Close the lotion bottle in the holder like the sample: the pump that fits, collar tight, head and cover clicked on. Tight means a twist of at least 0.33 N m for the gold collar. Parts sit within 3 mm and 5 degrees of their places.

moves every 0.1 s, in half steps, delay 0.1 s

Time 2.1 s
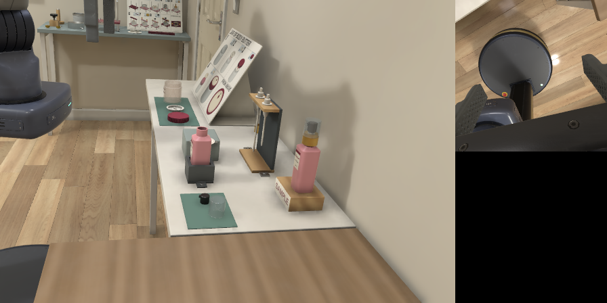C523 R443536455500600500503500400110e377454504

hold
B505502500
B516507500
B526512500
B527512500
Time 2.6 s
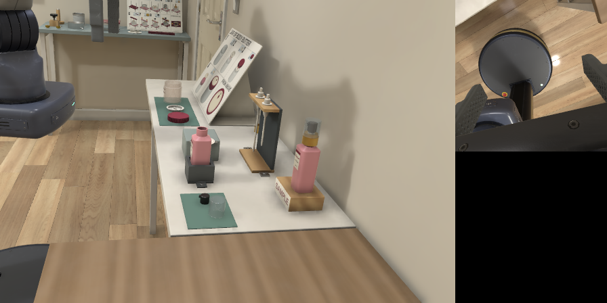C523 R446536457500600500503500400110e380454505

B518508500
hold
hold
hold
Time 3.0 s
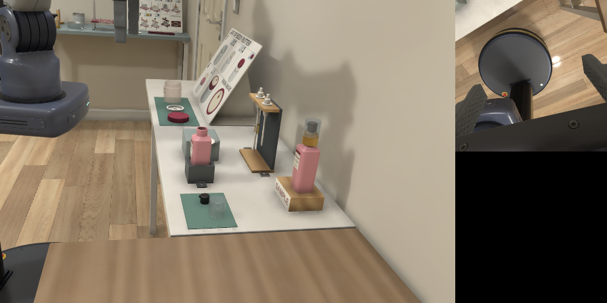C523 R453536460500600500503500400110e388454509

hold
R502500501500500500460
R510504506500500500460
R524508514500498500460
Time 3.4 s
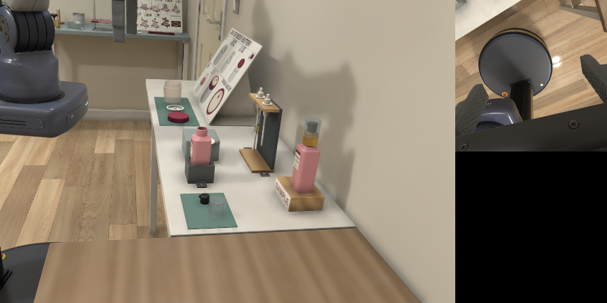C523 R453536460500600500503500400102e388454509

R548516526500496500460
R569522536500496500460
R586528546500494500460
R597530552500492500461
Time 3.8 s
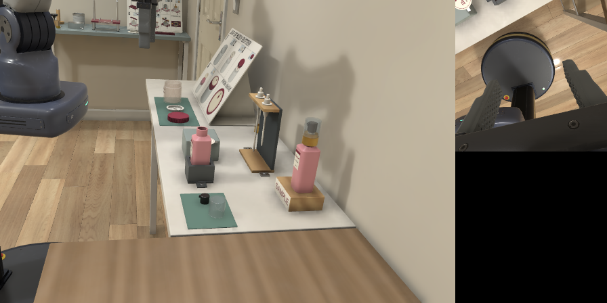C523 R468541468500600500506500400066e397456506

R602532555500492500500
R603532554501494498500
R603532554501494498500
R602532555501492498500
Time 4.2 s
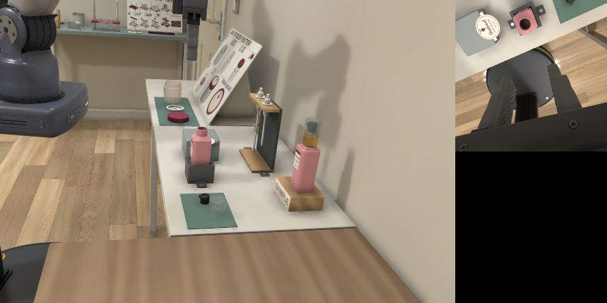C523 R487547478499600500511500401034e410460505

R600532554501492498500
R602532555501492498500
R602532555499492497500
R597534552499492497500
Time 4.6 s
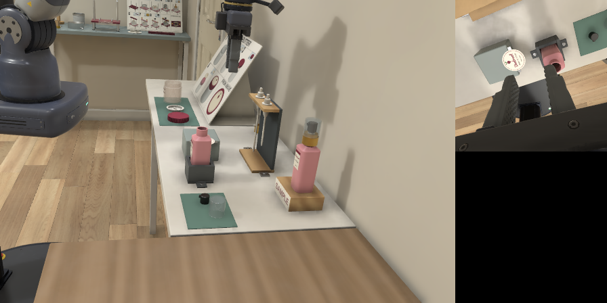C523 R512556492499600500517500402032e432472506

R588534547501494498500
R577532539501494498500
R552526526
R529520515
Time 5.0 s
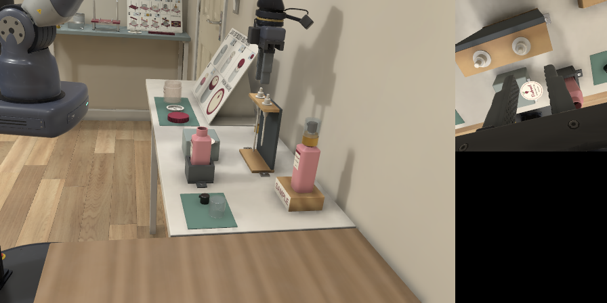C523 R527562500500600500521500402032e444483509

R510510506
hold
hold
hold
hold
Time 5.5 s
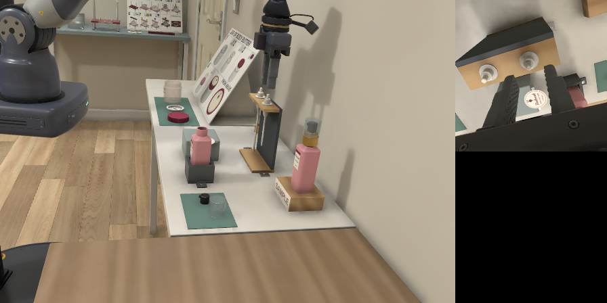C523 R530564502500600500521500402032e447487509

hold
R497496498
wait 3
R499506502
R502516504
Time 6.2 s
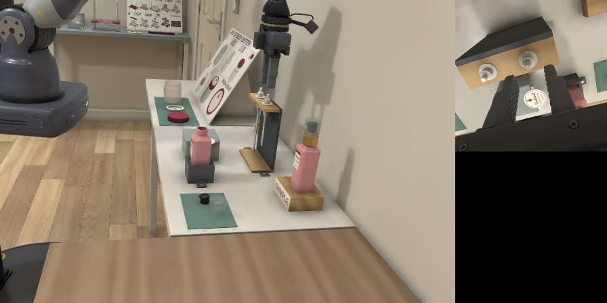C523 R530564502500600500521500402032e447486509

R502528504
R503534502
R500532500
R498526499
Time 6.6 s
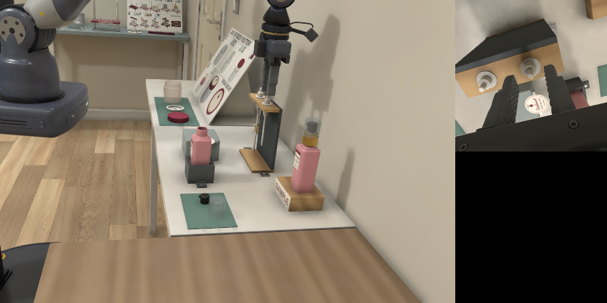C523 R531570502500600500521500402032e449489510

R498516499
R498510499500500500468
hold
R497500501
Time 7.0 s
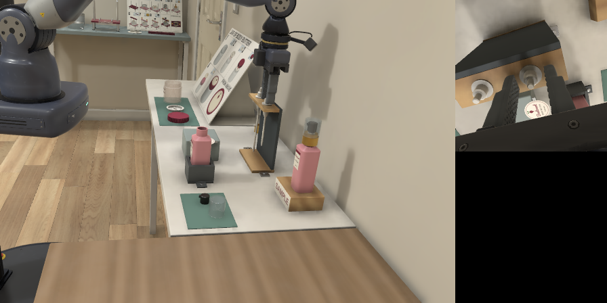C523 R531574502500600500521500402027e450490509

hold
hold
hold
hold
R498486499
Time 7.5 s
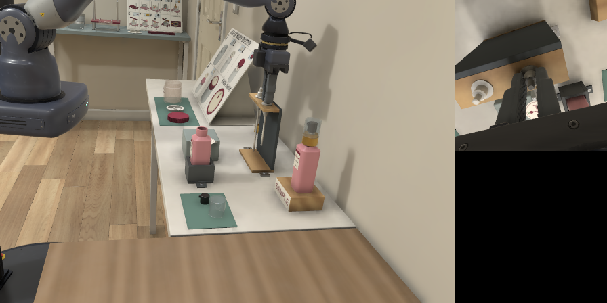C523 R531574503500600500521500402013e450490510

R498472499
R498448499
R498426499
R498402499
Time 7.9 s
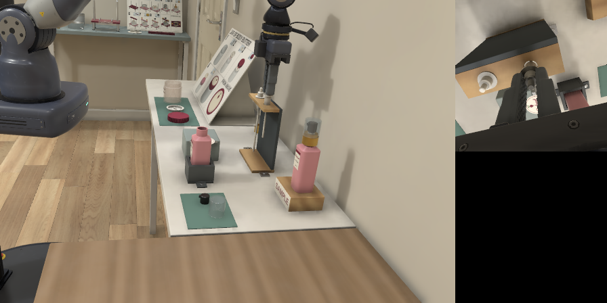C523 R531566502500600500521500402013e449488510

R496392500
R492398498
R486418492
R464444479
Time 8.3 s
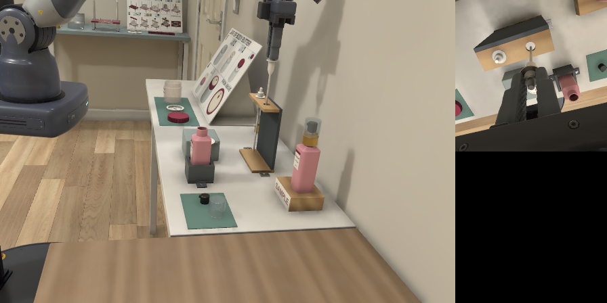C523 R530543502500600500521500402013e445484510

R438470463
R417494449
R406514440
R403528440
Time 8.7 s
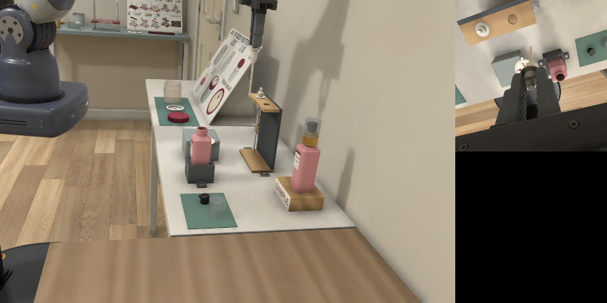C523 R514541492500600500521500402013e431471506

R404536443
R414540449
R429540456
R453534470499500502500
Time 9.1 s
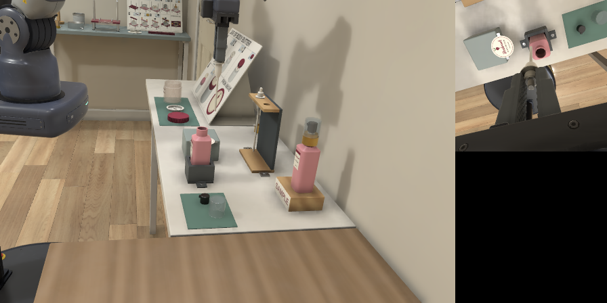C523 R496550480500600500521500402013e418464504

R474524485
R490512494
hold
hold
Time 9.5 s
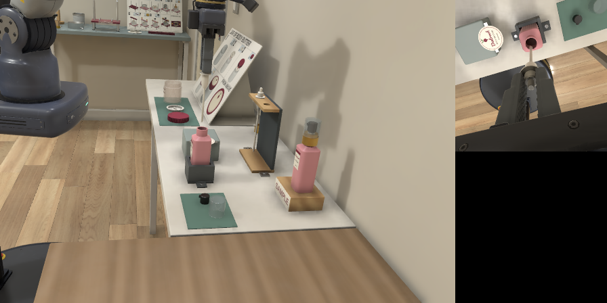C523 R492553478500600500521500402013e417464503

hold
hold
hold
R499500502
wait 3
R501510498
R501526498
